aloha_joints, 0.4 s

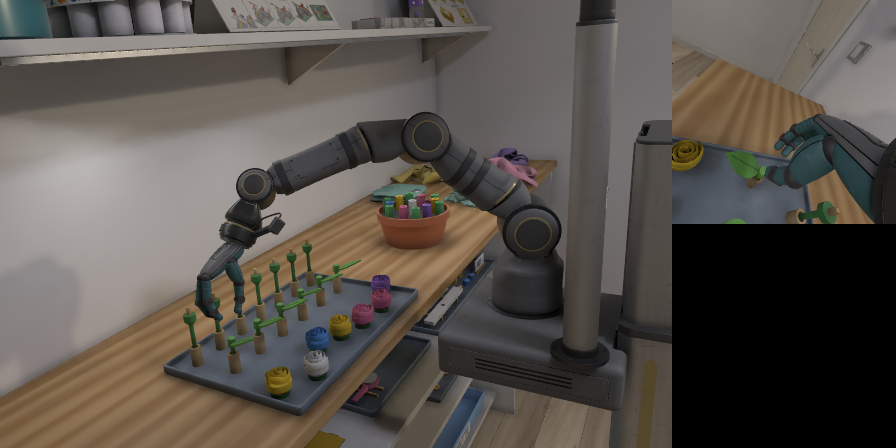R joints -23 40 22 68 17 46 -31, 458 413 122, -21 10 -97, 45 89 -1, 23, tips 13 22 104, 20 57 105, 5 57 105. Torso joints 538. Base. Camera -167 1029 524, 51 -81 -30, -85 -51 -8
[-0.394, 0.705, 0.388, 1.195, 0.288, 0.796, -0.546, 0.28, 0.013, 0.022, 0.104, 0.020, 0.057, 0.105, 0.005, 0.057, 0.105, 0.538, 0.000, 0.000, 0.000]

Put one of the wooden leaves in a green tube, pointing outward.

[-0.398, 0.727, 0.390, 1.204, 0.288, 0.762, -0.555, 0.29, 0.013, 0.022, 0.104, 0.020, 0.057, 0.105, 0.005, 0.058, 0.105, 0.538, 0.000, 0.000, 0.000]
